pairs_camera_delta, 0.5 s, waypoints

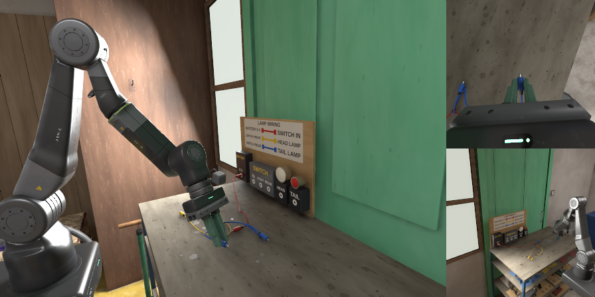R -7 228 597, 38 92 -10, -64 19 -75, 13. Base. Camera 450, -7 -98 -20

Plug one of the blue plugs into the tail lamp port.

position x=+126 y=+1 z=+1 rotation rx=-1.0 ry=-16.7 rz=-3.8 grip=-13 | base forward=+0 left=+0 turn_left=+0.0
